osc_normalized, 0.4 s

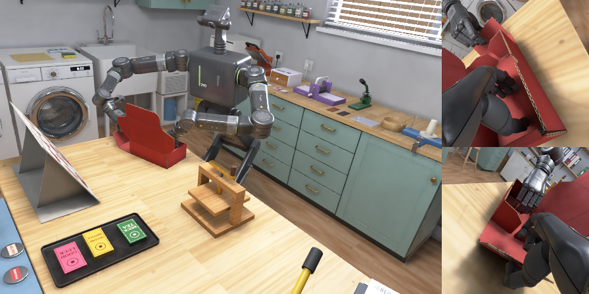R 483 -179 817, 0 29 -96, -2 96 29, 30, tips 16 16 107, 16 78 108, 7 44 74, -10 40 66, -21 39 60. L 468 41 798, 11 0 -99, -2 100 0, 52, tips 15 -13 124, 21 -80 125, 4 -80 125, -13 -81 121, -28 -83 109. Base. Camera 1471 888 1522, -77 -44 -46, -53 84 10

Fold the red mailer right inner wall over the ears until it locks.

[-0.001, 0.127, 0.210, -0.069, 0.003, 0.002, 0.38, 0.000, 0.000, 0.000, 0.000, 0.000, 0.000, 0.000, 0.000, 0.000, 0.000, 0.000, 0.000, 0.000, 0.000, 0.000, 0.000, 0.000, 0.000, 0.000, 0.000, 0.000, -0.20, 0.000, 0.000, 0.000, 0.000, 0.000, 0.000, 0.000, 0.000, 0.000, 0.000, 0.000, 0.000, 0.000, 0.000, 0.000, 0.000, 0.000, 0.000]
